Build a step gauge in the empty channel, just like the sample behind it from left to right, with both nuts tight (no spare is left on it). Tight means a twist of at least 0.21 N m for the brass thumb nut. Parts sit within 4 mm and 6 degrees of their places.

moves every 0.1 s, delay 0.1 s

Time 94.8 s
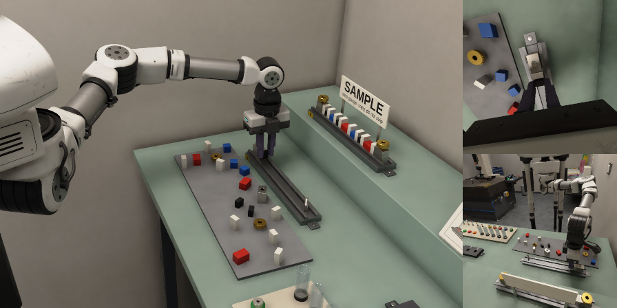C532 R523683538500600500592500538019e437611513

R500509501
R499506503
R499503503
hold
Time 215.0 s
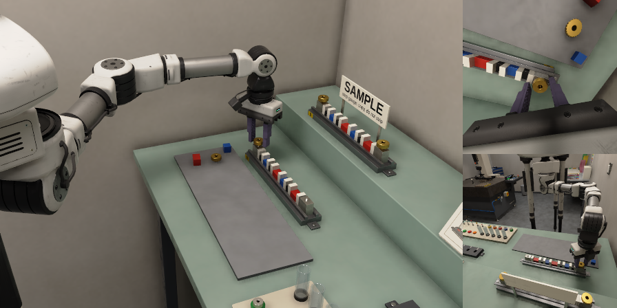C532 R519679548500600500415500552036e435619514

R500500500499438499500
R500500500499438499500
R500500500499437500500
R500500500499437500500
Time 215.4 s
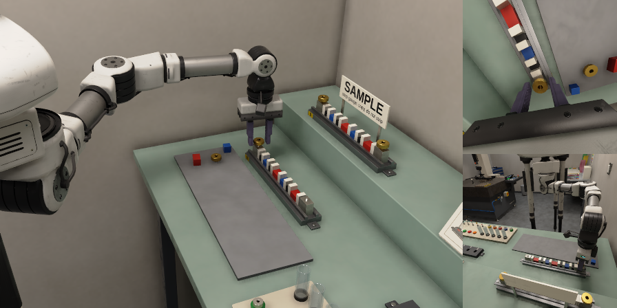C532 R519679548500600500405500468036e435617514

R500500500500438500500
R500500500500438499500
R500500500499438499500
R500500500499437499500
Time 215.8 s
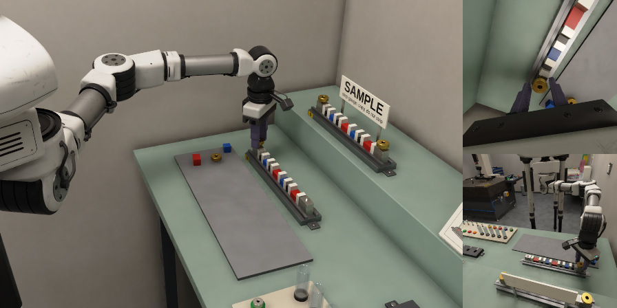C532 R519679548500600500464500407036e436616514

R500500500499437500500
R500500500499438500500
R500500500499438499500
R500500500500437499500
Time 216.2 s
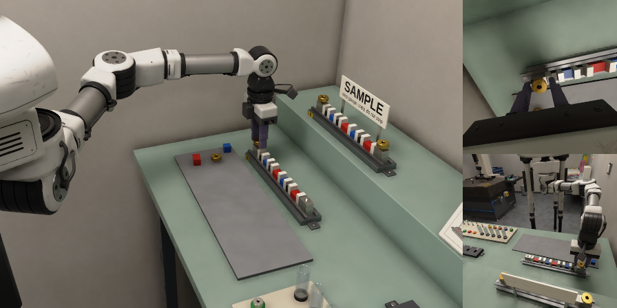C532 R519679548500600500548500412036e436614514

R500500500499437500500
R500500500499438500500e500498499
R500500500499438500500
R500500500499438499500
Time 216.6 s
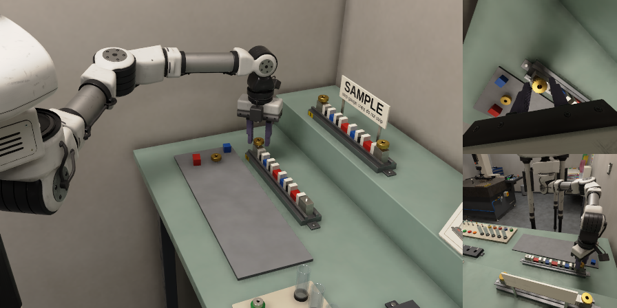C532 R519679548500600500598500481036e436613513

R500499500500437499500
R500499500499437500500
R500500500499438500500
R500500500499442500500
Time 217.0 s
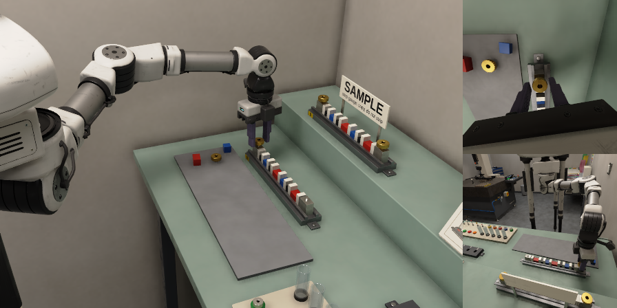C532 R519679548500600500577500564036e436610513

R500500499500462500500
R500500500500484500500
hold
hold
